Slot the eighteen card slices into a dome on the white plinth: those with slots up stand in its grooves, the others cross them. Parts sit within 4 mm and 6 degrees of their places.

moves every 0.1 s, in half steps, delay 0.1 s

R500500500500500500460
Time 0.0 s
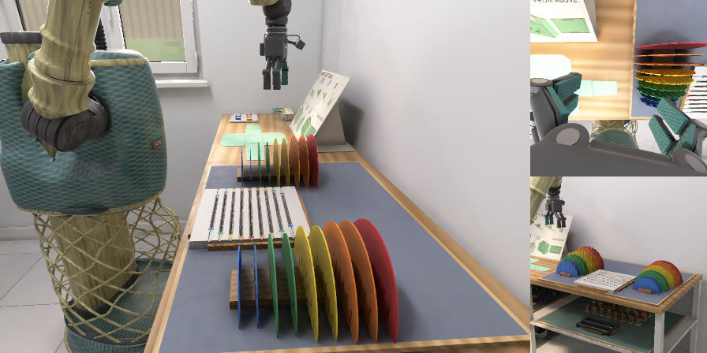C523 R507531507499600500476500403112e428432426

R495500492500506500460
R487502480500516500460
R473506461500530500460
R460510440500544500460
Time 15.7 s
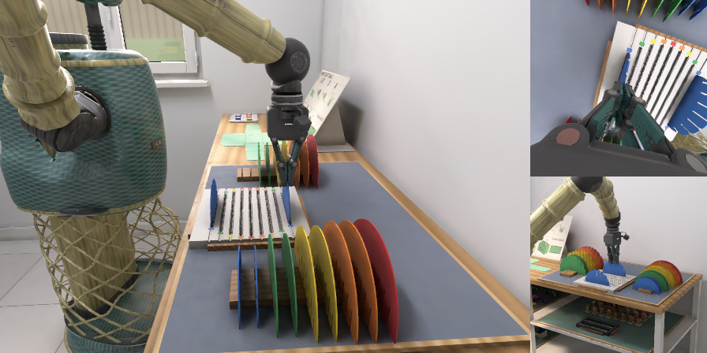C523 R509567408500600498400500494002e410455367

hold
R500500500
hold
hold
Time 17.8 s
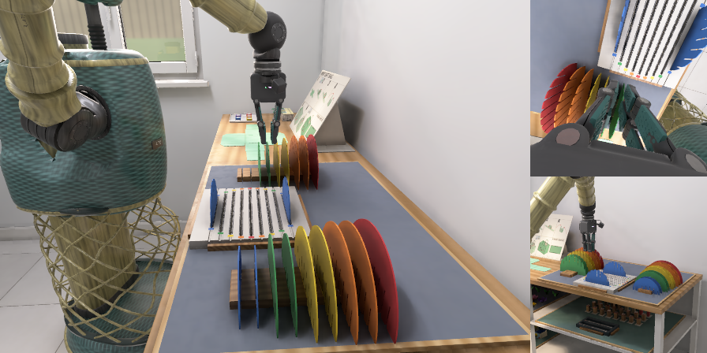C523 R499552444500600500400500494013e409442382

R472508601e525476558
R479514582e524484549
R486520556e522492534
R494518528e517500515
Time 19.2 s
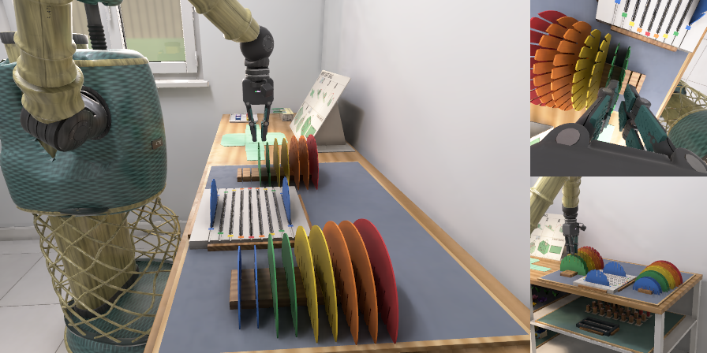C523 R493558465500600500400500494013e417437397

R500524500
R500514500
R501506502
hold
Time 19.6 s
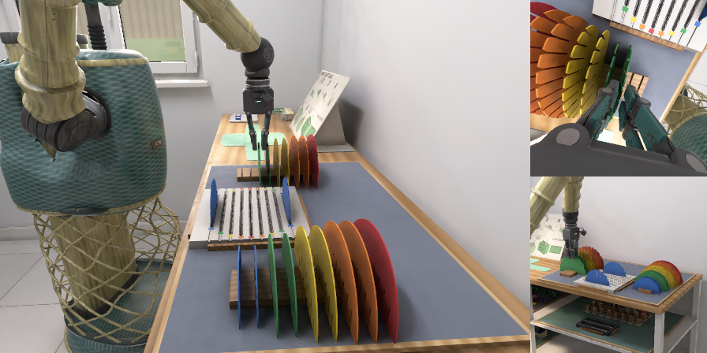C523 R493564465500600500400500494013e420438398

R500500500
R500500500500500500487
hold
hold
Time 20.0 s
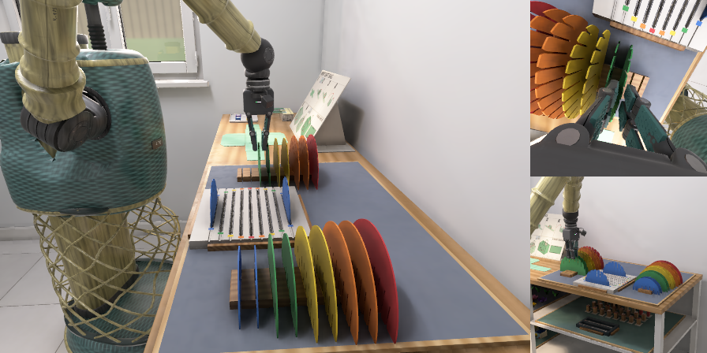C523 R493564465500600500400500494013e420438398

hold
hold
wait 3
R500472500
R497446495e466492484
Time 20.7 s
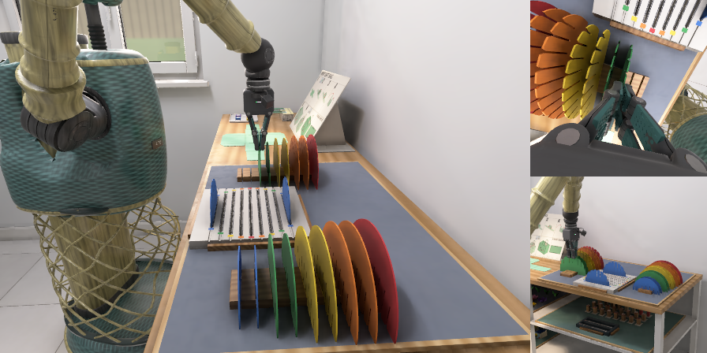C523 R493564465500600500400500494002e420438398

R486442464e446496461
R475454428e432502441
R470470405498500501500e428510432
R470482401496500500500e429514434
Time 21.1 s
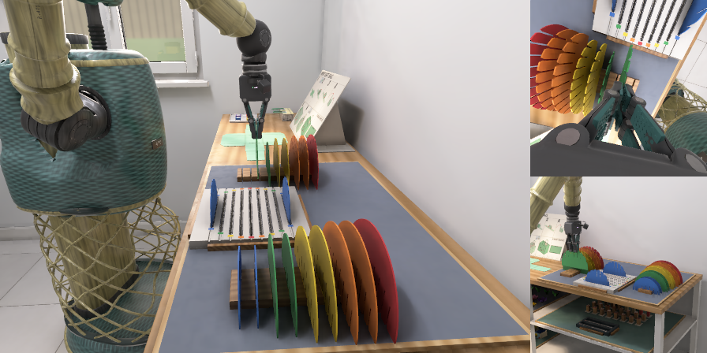C523 R491553458500600500400500494002e409437390

R470490401e430518435
R467492400496500500500e430522438
R468494397e429526441
R468498397496500500500e430528443
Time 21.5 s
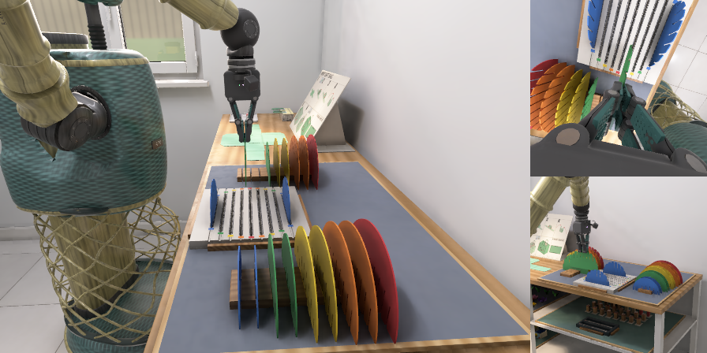C523 R485550439501600499400500494002e394442375

R467502400e432532446
R469504403496500500500e435538447
R474508419e451558434
R482514438e471576424
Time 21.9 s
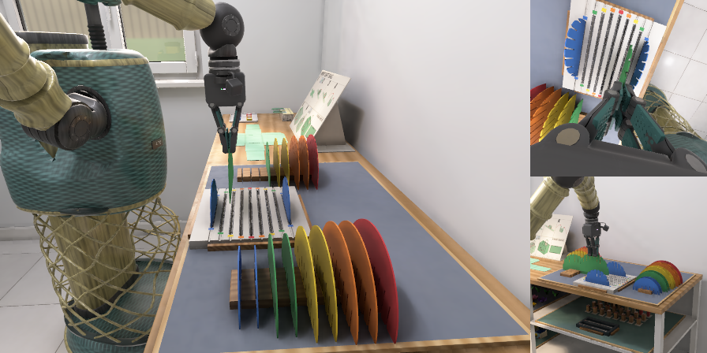C523 R477550414501600497400501494002e378450362

R490522462e491574434
R494524480e500560452
R497520492e506544468
R500512500e508530479
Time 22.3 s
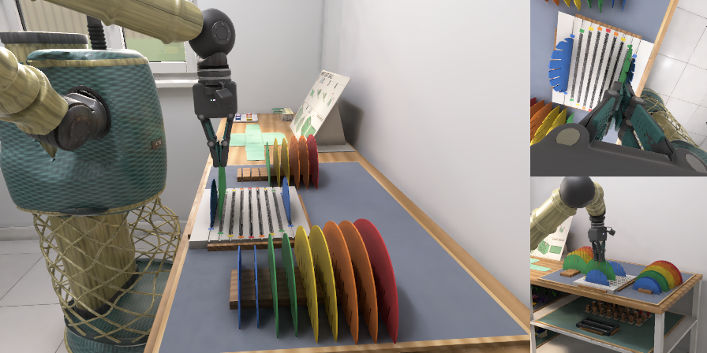C523 R474554405501600497400500494002e374465348

Re508524483
R501502502e505522485
Re502514492
hold
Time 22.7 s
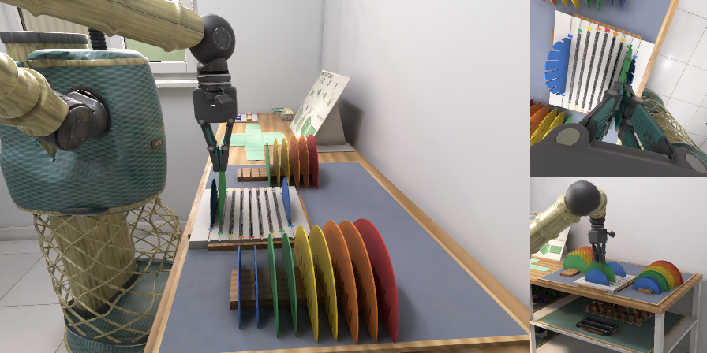C523 R474556404501600496400500494002e375471344

hold
hold
hold
R499506503498500501500e506510494
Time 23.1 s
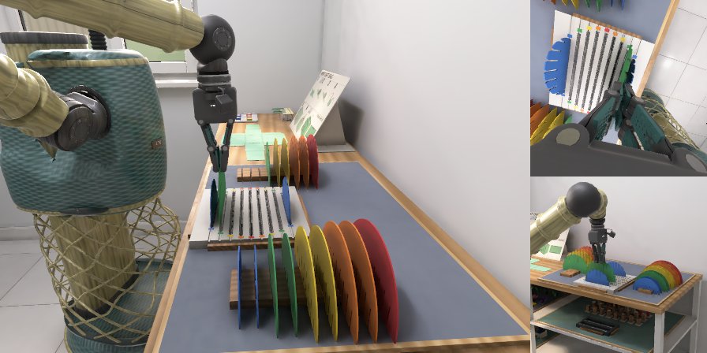C523 R474556404501600496400500494002e375471343

R499512503e511520488
R499516503e510524486
R500516504e510522486
R499512510e510512494
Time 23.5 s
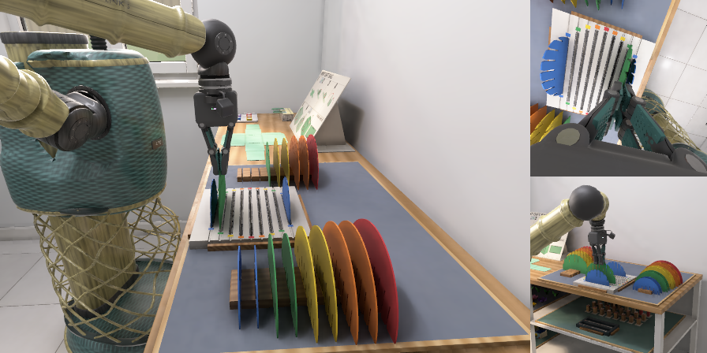C523 R474558405500600495400500494002e377474342

R500508514
R500508507504500500500
R501510497507500500500
R500514493508500502500
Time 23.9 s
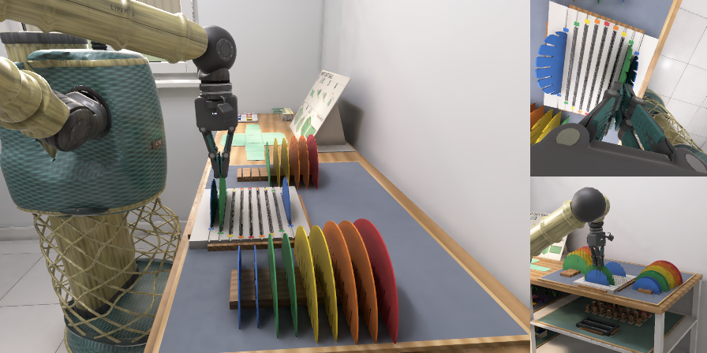C523 R474560407500600495400500494002e379476341

R501514494506500501500
hold
R500502500
hold
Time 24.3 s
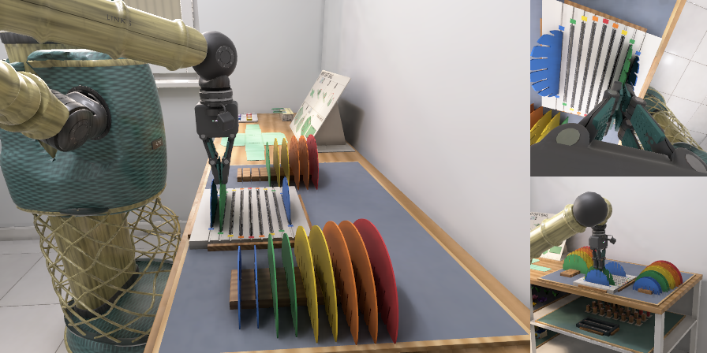C523 R474563405500600500400500494002e378479339

hold
R500502500500500500510
R498502501500500500507
hold
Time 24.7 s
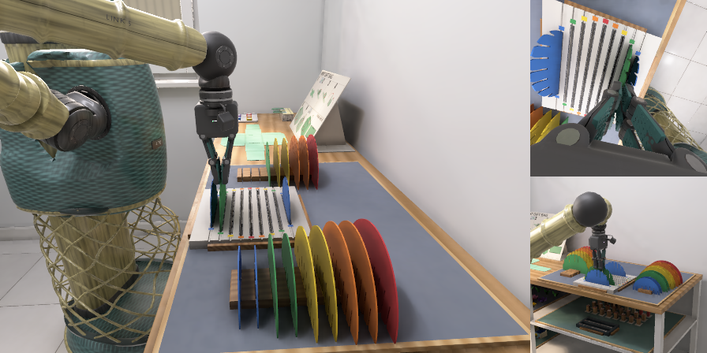C523 R474563405500600500400500494011e378479339

R500498500
hold
hold
hold
R501472502
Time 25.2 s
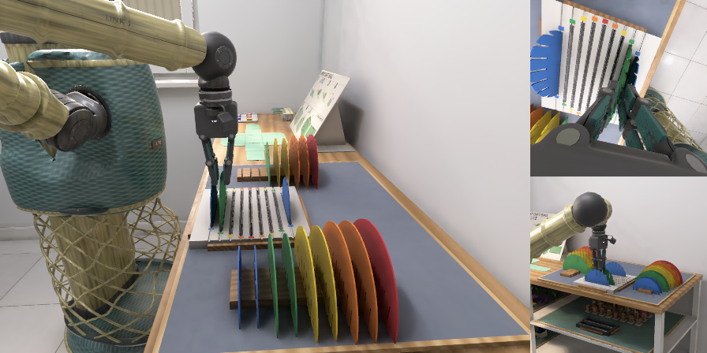C523 R474563405500600500400500494013e378479339

R505448511e495482510
R517446546e524460527
R532460579e559438548
R543476601e579432561
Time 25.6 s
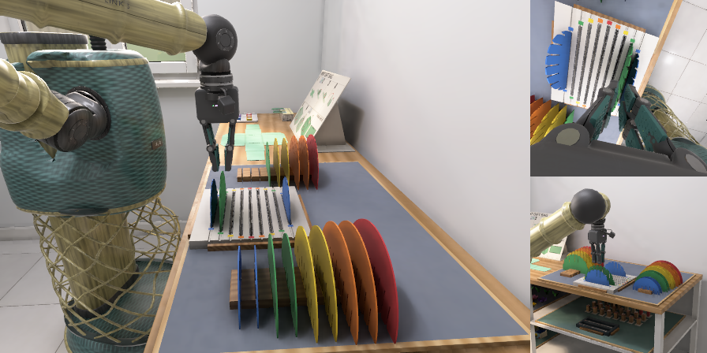C523 R476555409500600500400500494013e379475342

R543490605e586440564
R542498604e587448566
R543502605e587454570
R544504607e586460571
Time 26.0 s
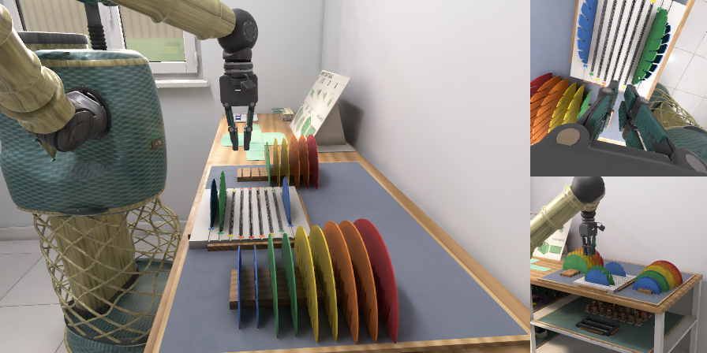C523 R485552430499600499400499494013e397461356

R543504605e583466575
R542506604e581472574
R541510602e578480574
R535514582e562488560
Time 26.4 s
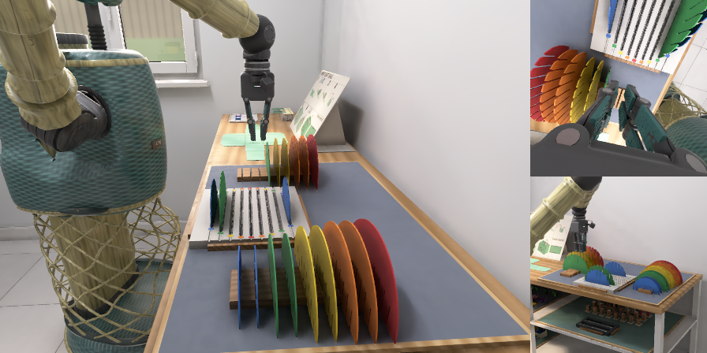C523 R494553453499600499400499494013e416453373

R523520554e544496539
R511518524e522502517
R503514508e508504502
R500506500e501502497
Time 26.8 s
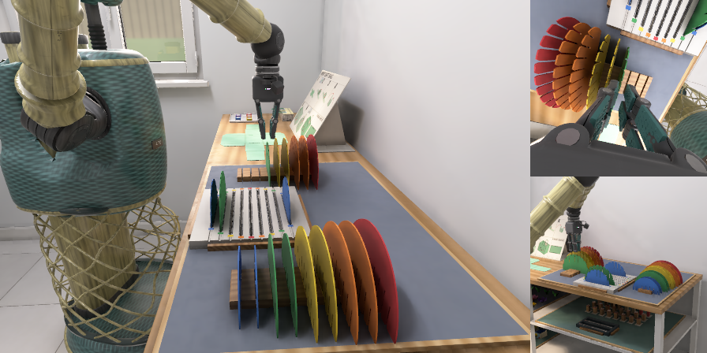C523 R500556466499600500400499494013e427451383

Re498500497
hold
hold
hold
R498516501
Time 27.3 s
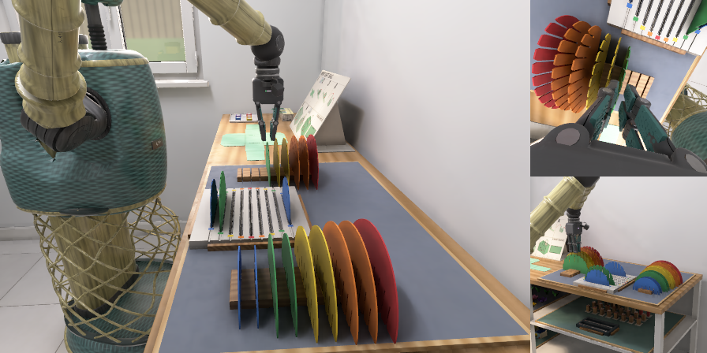C523 R500557466500600500400500494013e427451383

R500530500
R500534500e514508500
R500526500e511508498
R500514500e506506498
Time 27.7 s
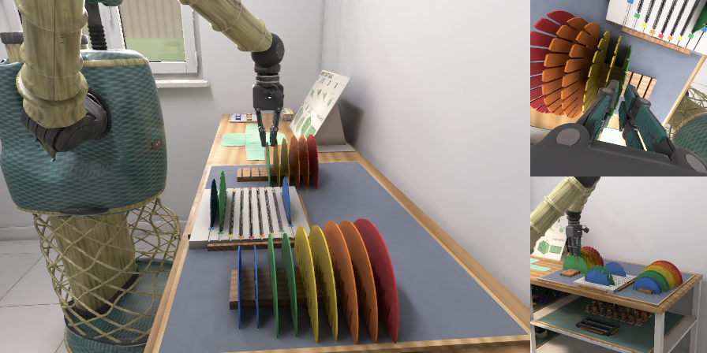C523 R500562466499600500400499494013e429452383

Re502502499
R501500502
R500500500499500498487
hold
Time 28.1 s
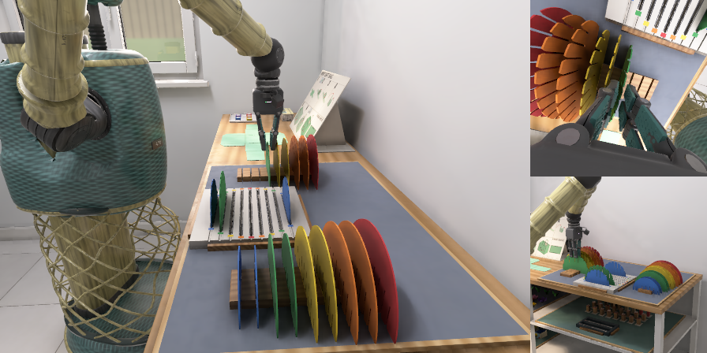C523 R500564466500600500400500494013e430453383

hold
hold
hold
hold
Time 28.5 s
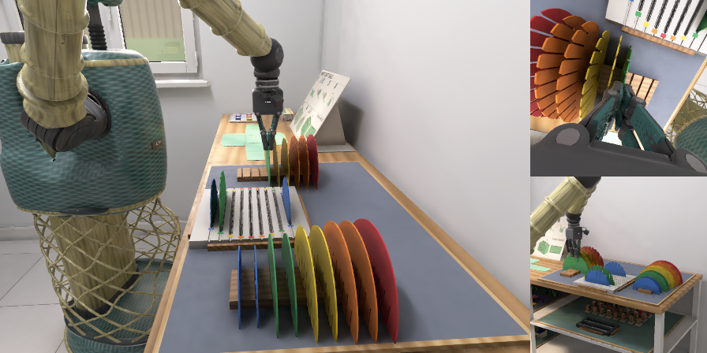C523 R500564465500600500400500494002e429453384

R498472501
R500446493e475492487
R503440456e459502462
R508450412e446512442
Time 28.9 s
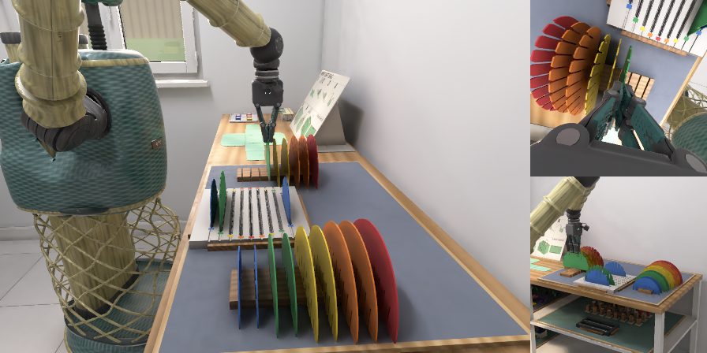C523 R500556464500600499400500494002e427452382

R508466386498500501500e441520433
R509478380e445526436
R511488379496500500500e449530438
R511494377e452532443
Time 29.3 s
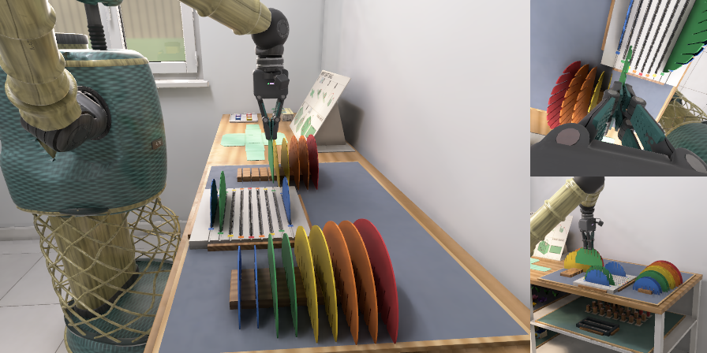C523 R501550443500600500400500494002e414456368

R510500375496500500500e454534446
R509502380e460534452
R508508405496500500500e470526464
R505514433e483520477
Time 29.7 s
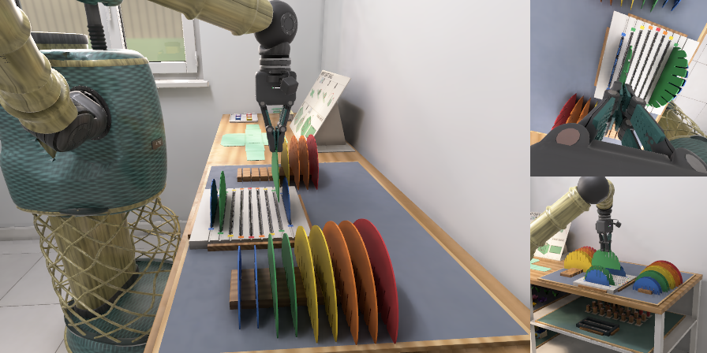C523 R504550414500600498400500494002e404464356

R504520462496500500500e494514487
R503522482e502510492
R503520493
R502512499
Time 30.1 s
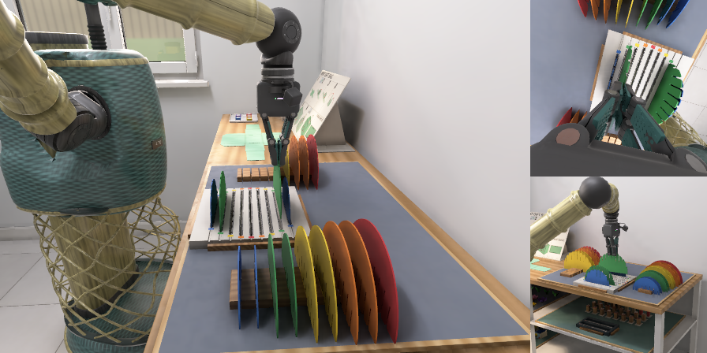C523 R504554406500600496400499494002e402467352

R498506501
hold
hold
R501500502
hold
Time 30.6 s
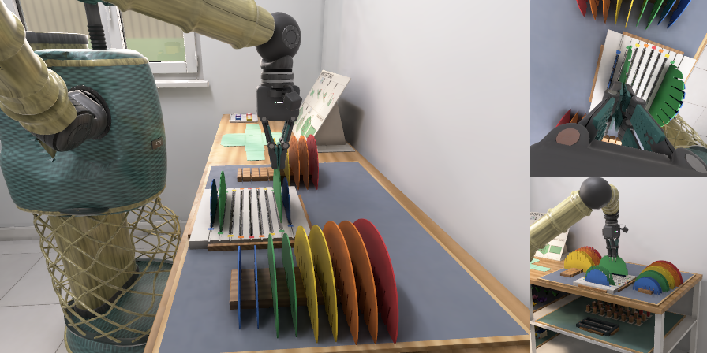C523 R504555406500600496400500494002e402468352

hold
hold
R501508502499500498500
R501516502
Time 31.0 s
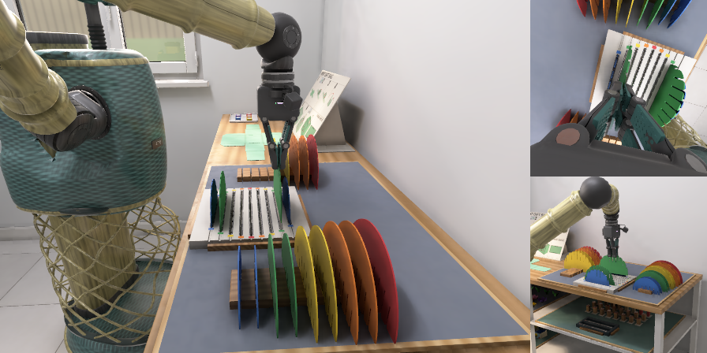C523 R505556406500600496400500494002e402468352

R499520503
R499518506
R499512510
R500506514
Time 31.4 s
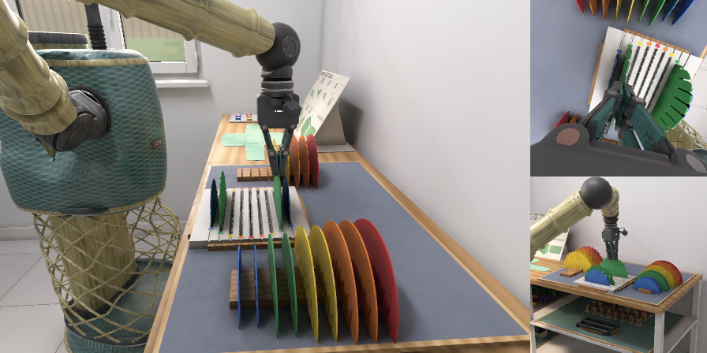C523 R504560407500600496400500494002e404468352

R500506507504500500500
R501510497507500500500e496522483
R500514493509500499500
R501514494507500500500
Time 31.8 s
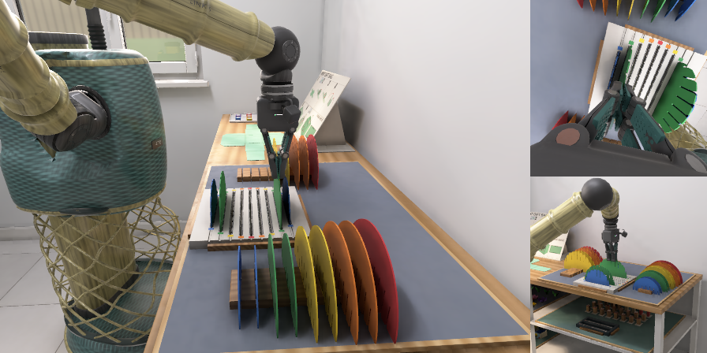C523 R504562407500600498400500494002e404469351

R501508497
hold
hold
R500502500500500500510
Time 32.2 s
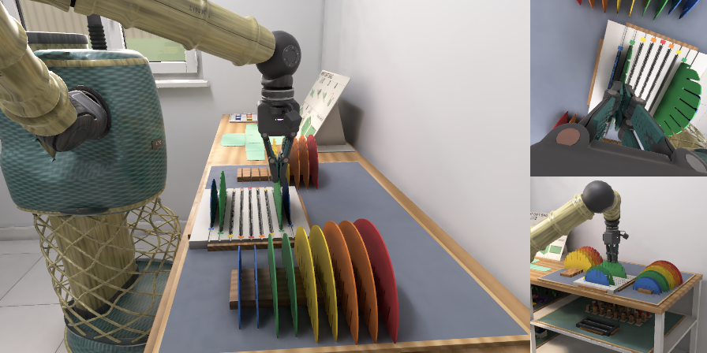C523 R505563407500600500400500494002e404472350

R500502500500500500507
R500500500
hold
hold
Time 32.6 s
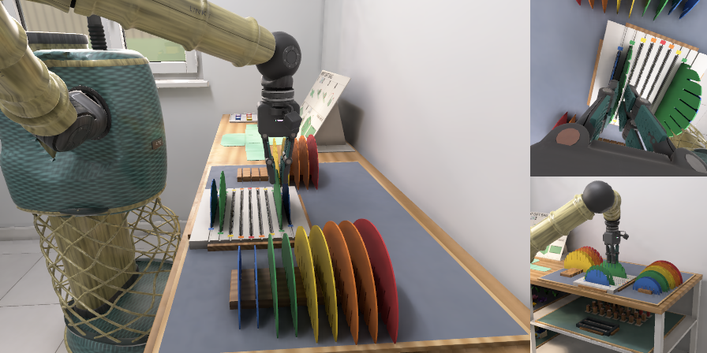C523 R505563406500600500400500494013e404472350

hold
R499472503
R499448510e488484508
R501444542e504474521
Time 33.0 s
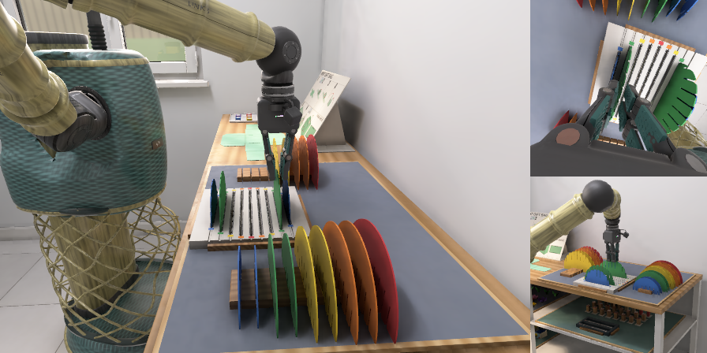C523 R505559407500600500400500494013e403471350

R502456577e524464537
R503470598e535460547
R502480603e541462550
R501488602e545466552
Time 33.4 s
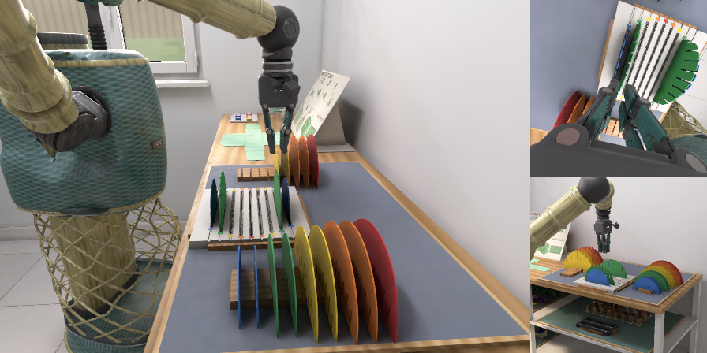C523 R505551420500600500400500494013e407464357

R503492602e544468555
R505494604e547470558
R503496605e547472558
R502502603e549476561
